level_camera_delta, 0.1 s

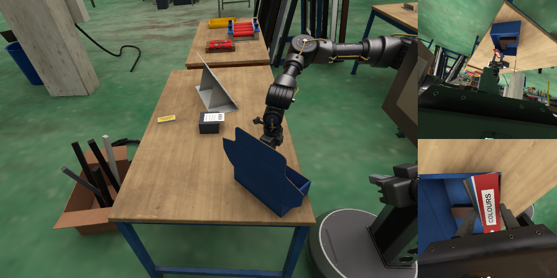R 199 732 729, 0 100 1, 64 -1 77, 53. L 363 477 367, -10 65 75, -98 7 -18, 0. Base. Camera 1633, -6 65 76, 100 9 0

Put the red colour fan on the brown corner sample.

R497511468499518500490 L500499500500500500500 B500500500
